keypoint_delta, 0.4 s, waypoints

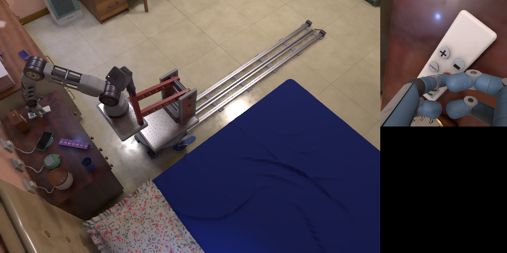R -1111 1785 1052, -27 95 14, 86 31 -42, 0, tips 0 2 145, 18 11 108, -18 11 108, -18 -11 109. Base. Camera 1819, 2 88 47, 100 -2 0

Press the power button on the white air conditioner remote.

R501505499503501500503501500t500498502i500500500m500500500r500500500 B500500500
